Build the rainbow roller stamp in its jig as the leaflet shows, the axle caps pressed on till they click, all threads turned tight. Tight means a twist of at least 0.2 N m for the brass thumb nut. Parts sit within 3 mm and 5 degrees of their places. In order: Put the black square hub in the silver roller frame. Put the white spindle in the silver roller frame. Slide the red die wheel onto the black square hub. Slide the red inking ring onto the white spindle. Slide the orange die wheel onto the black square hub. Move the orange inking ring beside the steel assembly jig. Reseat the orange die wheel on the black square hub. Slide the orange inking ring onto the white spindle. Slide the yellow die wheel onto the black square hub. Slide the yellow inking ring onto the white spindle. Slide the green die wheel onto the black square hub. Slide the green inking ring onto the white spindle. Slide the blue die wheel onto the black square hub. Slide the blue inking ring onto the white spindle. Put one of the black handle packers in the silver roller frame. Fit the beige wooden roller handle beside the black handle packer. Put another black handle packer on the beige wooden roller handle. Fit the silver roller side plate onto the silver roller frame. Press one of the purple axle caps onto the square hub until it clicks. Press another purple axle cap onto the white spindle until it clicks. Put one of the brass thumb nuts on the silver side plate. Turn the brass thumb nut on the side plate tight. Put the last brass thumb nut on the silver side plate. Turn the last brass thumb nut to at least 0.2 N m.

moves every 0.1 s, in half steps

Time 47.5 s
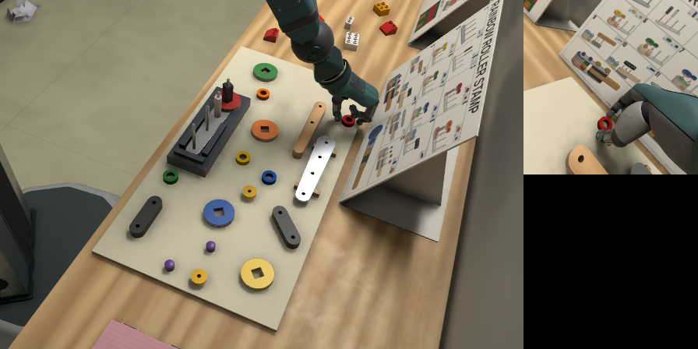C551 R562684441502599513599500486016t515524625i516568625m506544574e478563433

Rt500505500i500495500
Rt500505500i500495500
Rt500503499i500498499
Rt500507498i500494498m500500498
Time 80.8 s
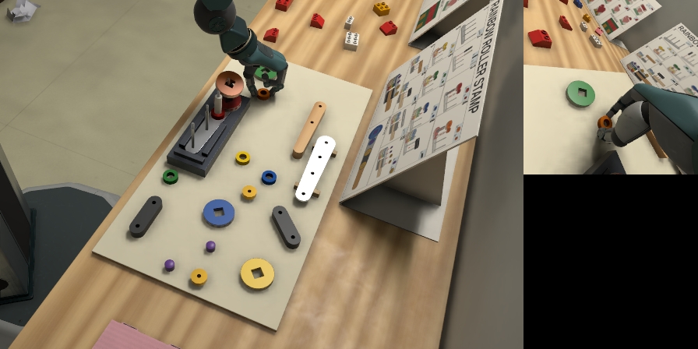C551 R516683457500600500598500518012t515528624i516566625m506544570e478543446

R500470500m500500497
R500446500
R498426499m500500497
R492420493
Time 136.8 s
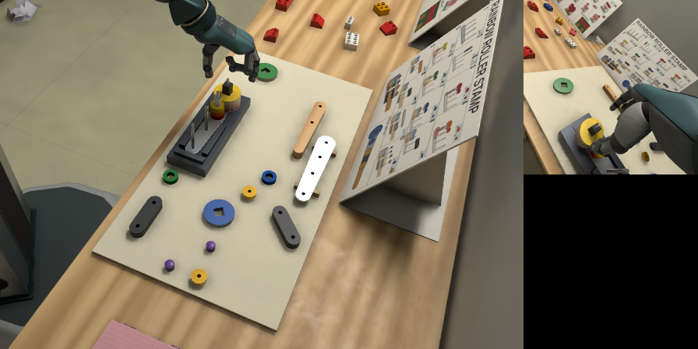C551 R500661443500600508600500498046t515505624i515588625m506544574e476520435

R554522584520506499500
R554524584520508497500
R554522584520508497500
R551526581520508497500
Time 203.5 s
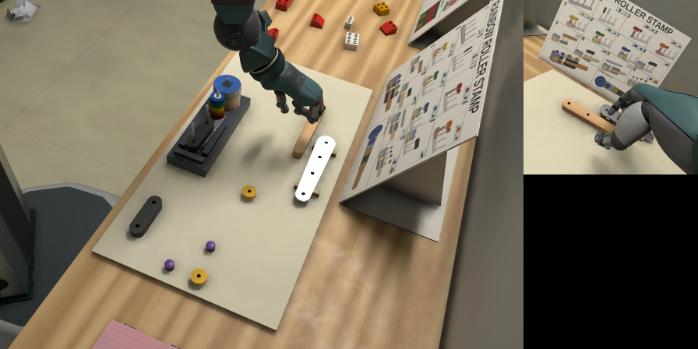C551 R534670428510597524592501461025t515519624i515575625m507544574e479533424

R552530510
R523526503
R504516500
hold
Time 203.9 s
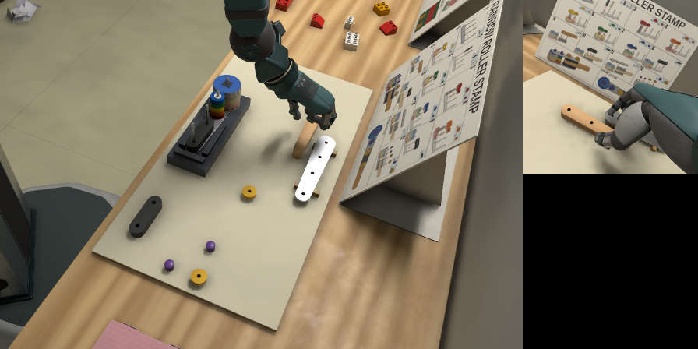C551 R539675429511596525592500460025t515519624i515575625m507544574e479541425

hold
hold
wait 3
R503508503
R503516508
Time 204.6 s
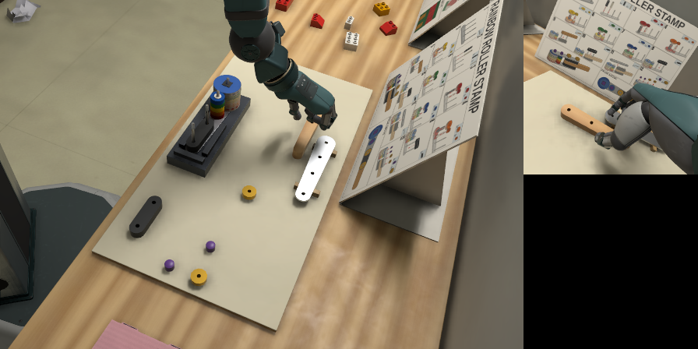C551 R539675429511596525592500460025t515519624i515575625m507544574e479542425

R504526512500498500500
R507532516t500505500i500496500
R505530515500498500500
R504520512500498500500i500495500
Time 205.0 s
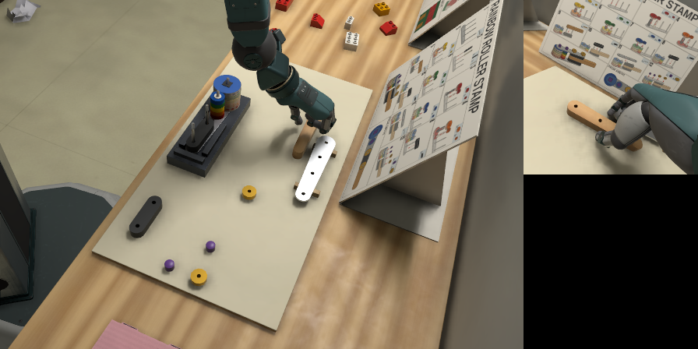C551 R540681432510596526592500462021t515522624i515572625m507544574e480548427

R501510507t500504500i500496500
Ri500496500
Rt500503500i500496500
Rt500503500i500495500
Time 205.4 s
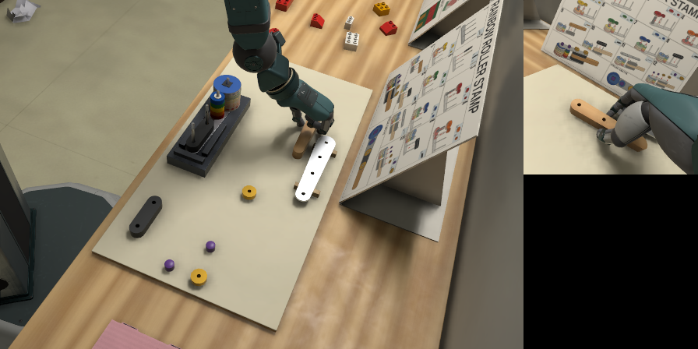C551 R540683433510596526593500462015t516526624i516567625m507544574e479549427

Rt500503500i500495500
Rt500503500i500495500
Rt500504500i499500500
Rt500503499i501495498
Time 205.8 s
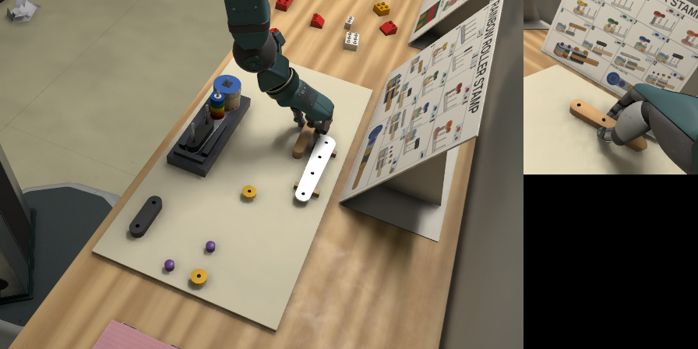C551 R540683433510596526593500462011t516528624i515565626m507544574e479549427

Rt500508498i501490497m500500497
Rt500512497i502486496
Rt501512497i502488497m500500497
Rt501513497i502488497m500500497
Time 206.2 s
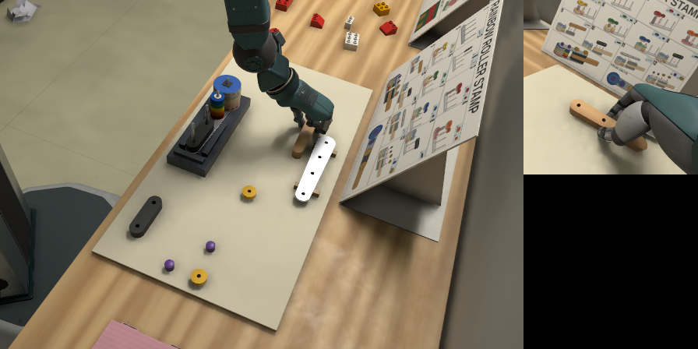C551 R540683433510596526593500462009t515529624i516562625m507544571e479549427

Rm500500497
Ri502488496m500500497
R500500500498498499500
R502500501493492501500m500500497
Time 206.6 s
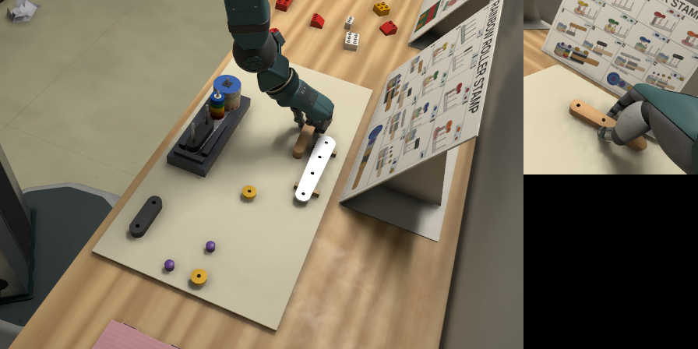C551 R540683433510596525593500463009t516529624i516562625m507544567e479549427

R501500503487484506500
R503500503483478506500m500500497
R503500503481474505500t500509497i501491497
R501500503481474503500t499503499i500497499m500500501
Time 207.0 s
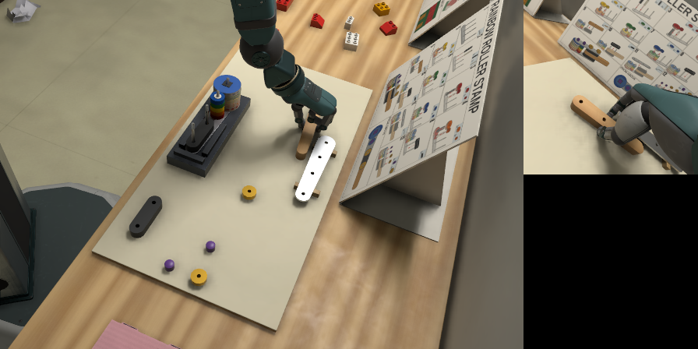C551 R541683433503599514598500479009t517529624i516563625m507544564e480549428

R501500503484478502500t499499500i500501500
R501500503491488501500t499497500i500503500
R499500502497496501500t499495500i500504500
Rt499495500i500506500m500499503
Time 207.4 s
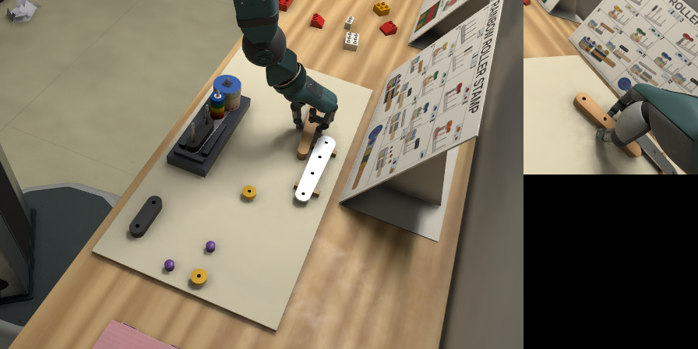C551 R540683433501600508599500487016t516525624i516567625m507544566e480548429

Rt500498500i500504500m500500505
Rm499500506
Rt500501500m499500505
Rm500500502
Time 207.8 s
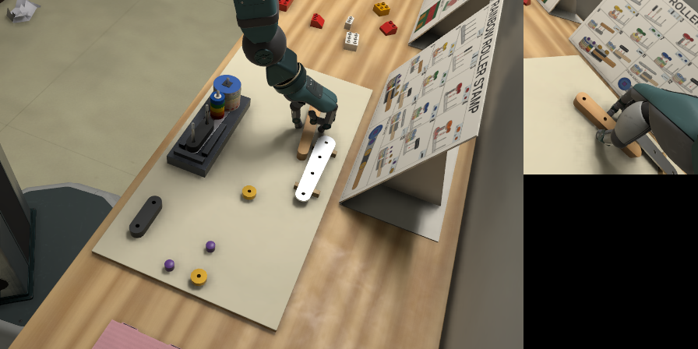C551 R540683433501600508599500487018t516524624i516570625m506543573e480548429

Rm500500502
hold
R501500498504508500500
R501500498510514497500t499505500i499496500
R498500499512516498500
